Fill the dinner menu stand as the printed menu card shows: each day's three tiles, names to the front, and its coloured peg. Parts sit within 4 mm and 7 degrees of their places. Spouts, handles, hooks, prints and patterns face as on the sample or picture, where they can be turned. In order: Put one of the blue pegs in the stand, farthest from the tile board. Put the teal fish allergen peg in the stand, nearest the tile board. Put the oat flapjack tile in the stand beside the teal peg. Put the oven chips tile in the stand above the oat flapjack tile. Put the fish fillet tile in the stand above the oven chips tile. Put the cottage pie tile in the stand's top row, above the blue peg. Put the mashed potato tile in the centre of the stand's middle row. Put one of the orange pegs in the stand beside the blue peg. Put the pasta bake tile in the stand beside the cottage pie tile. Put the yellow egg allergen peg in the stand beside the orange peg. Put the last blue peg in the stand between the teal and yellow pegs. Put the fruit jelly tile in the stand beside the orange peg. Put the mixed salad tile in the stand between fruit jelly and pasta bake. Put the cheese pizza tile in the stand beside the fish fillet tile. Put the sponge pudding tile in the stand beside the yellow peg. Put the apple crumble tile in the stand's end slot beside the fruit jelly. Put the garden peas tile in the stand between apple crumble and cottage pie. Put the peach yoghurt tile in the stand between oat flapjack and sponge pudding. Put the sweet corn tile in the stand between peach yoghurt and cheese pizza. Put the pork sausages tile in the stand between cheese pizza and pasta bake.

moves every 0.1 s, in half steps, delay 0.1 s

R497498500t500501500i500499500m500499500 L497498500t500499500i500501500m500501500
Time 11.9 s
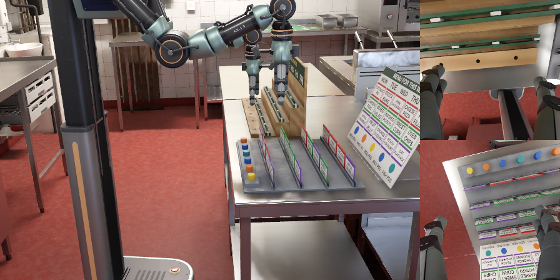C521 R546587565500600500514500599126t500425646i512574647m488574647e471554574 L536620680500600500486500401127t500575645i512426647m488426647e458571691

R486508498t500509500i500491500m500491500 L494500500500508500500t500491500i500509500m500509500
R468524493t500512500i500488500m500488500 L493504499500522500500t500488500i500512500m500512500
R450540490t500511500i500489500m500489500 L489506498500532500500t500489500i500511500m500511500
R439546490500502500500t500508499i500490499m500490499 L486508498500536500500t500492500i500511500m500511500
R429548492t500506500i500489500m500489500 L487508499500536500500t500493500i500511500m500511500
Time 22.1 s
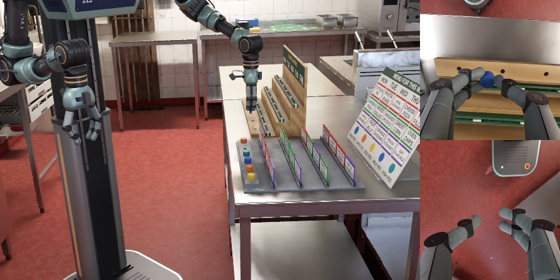C521 R407610550500600500565500576026t500478646i512521647m488521647e348570600 L535630687498600497499503600014t500514645i512484646m488483646e483534734

L525512604
L525512604
L522512604
L519510604501500499500
L517508607
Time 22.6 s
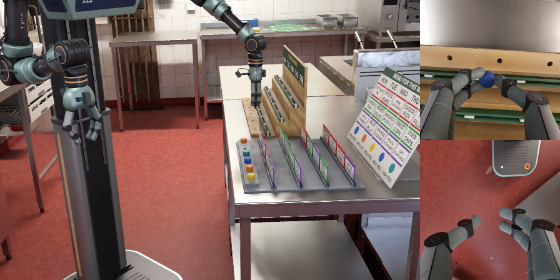C521 R407610550500600500565500576026t500478646i512521647m488521647e348570600 L542634715498600497499503600014t500514645i512484646m488483646e487522738

L512506606
L507504609
L500502608503500500500
L494500608504500498500
L488502603
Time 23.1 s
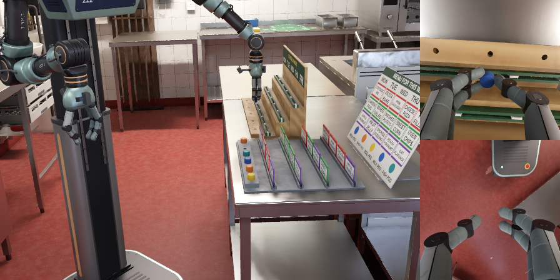C521 R407610551500600500565500576026t500478646i512521647m488521647e348570600 L544635741499600498499502600014t500514645i512484646m488483646e487522738

L481504599
L471508579501500499500
L466512561
L469512534
L477510514501500499500
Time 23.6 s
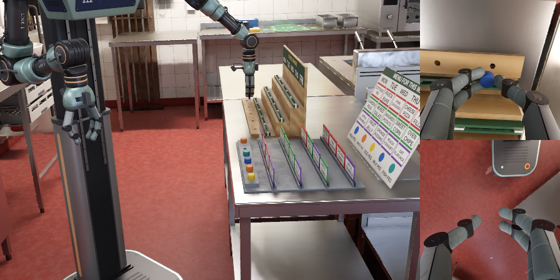C521 R407610551500600500565500576026t500478646i512521647m488521647e348570599 L537638764500600499499501600014t500514645i512484646m488483646e483527738

L487504502
hold
L499496499
hold
hold
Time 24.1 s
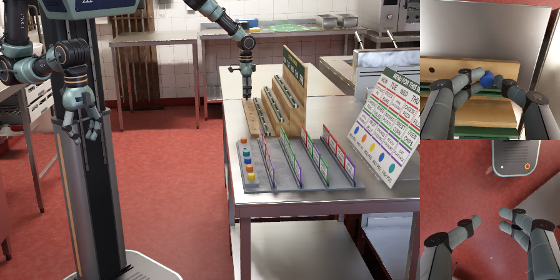C521 R407610551500600500565500576026t500478646i512521647m488521647e348570600 L536639764500600500499500600014t500514645i512484646m488483646e482527738

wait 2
L498498496
hold
L498496496
Lt500495498i500505497
hold
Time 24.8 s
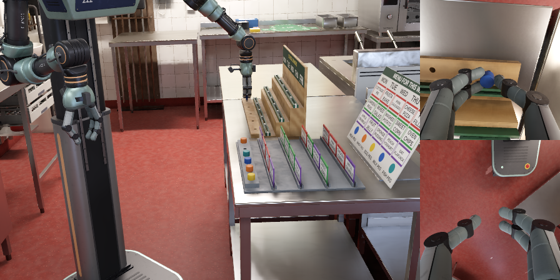C521 R407610551500600500565500576026t500478646i512521647m488521647e348570600 L536639764500600500499500600014t500514645i512484646m488483646e482527739

hold
L499500499
L499504501500502500500
L499506501
L500508500
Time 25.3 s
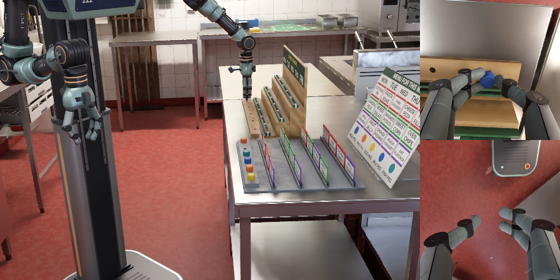C521 R407610551500600500565500576026t500478646i512521647m488521647e348570600 L536640764500600500500500600014t500514645i512485645m488483646e482529737

L499510499
L496510499
L497508497
L497506497
hold
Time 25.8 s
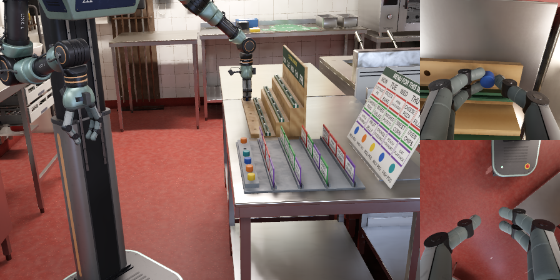C521 R407610551500600500565500576026t500478646i512521647m488521647e348570600 L536643764500600500500500600014t500514645i512485645m488483646e482533735

hold
L499498499t500494498i500504500
hold
Lt500495499i500503500m500504499
L499498499t500499500i500501499m500501500
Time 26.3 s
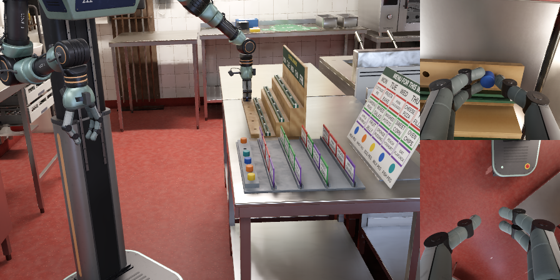C521 R407610551500600500565500576026t500478646i512521647m488521647e348570600 L536643764500600500500500600014t500514645i512485646m488483646e482533735

L499500499t500501500i500499499m500499500
Lt500502500i500498499m500498500
Lt500504500i500497500m500497500
Lt500505500i500496500m500495500
L499496501t500513500i500491501m500492500
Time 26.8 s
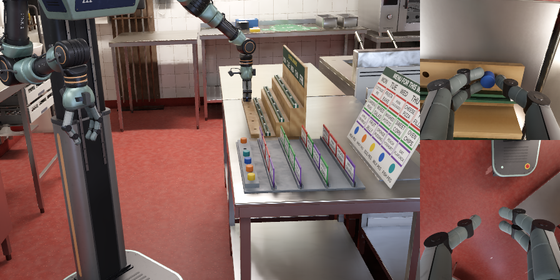C521 R407610550500600500565500576026t500478646i512521647m488521647e348570600 L536643764500600500500500600019t500517645i512482646m488481646e482533735

L499486501t500514500i500493501m500494500
L499474499t500510500
L500470492t500502500
L500472482t500498500i500499500
L505474456499500501500
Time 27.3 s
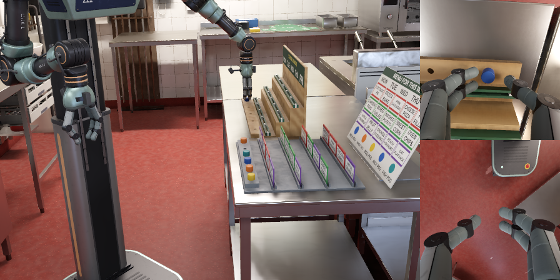C521 R407610551500600500565500576026t500478646i512521647m488521647e348570600 L536639763500600500500500600038t500529646i512475646m488474646e483526739

L508474429i500499500
L511476407496500502500
L510480396
L509482392496500502500
L507484393
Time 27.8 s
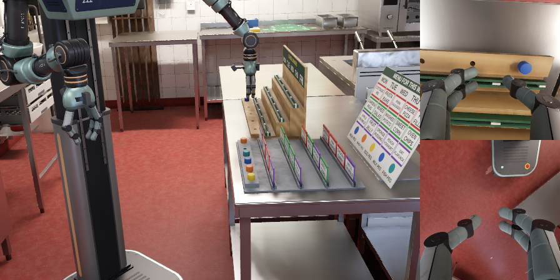C521 R407610551500600500565500576026t500478646i512521647m488521647e348570600 L539634744499600498500502600037t500528645i512474647m488474646e488515741

L506486395497498500500
L506488392497498500500
L502492391496500502500
L496496394
L492498393
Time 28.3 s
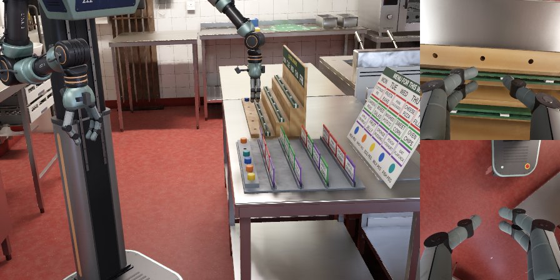C521 R407610550500600500565500576026t500478646i512521647m488521647e348570600 L541631712498600495500505600037t500527645i512474647m488474646e489519738

L489500390
L485502392
L482502392497500500500
L483496393
L486492393
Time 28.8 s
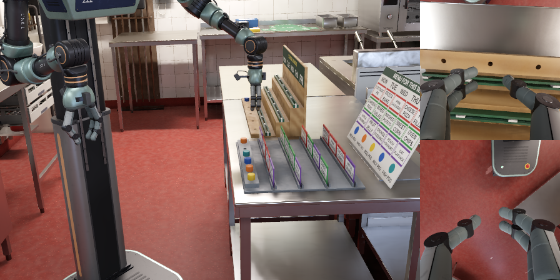C521 R407610550500600500565500576026t500478646i512521647m488521647e348570600 L538631683498600494500506600037t500527645i512474647m488474646e482541729

L489488393501500499500
L490486391
L493484391
L492484390
L490486394503500500500
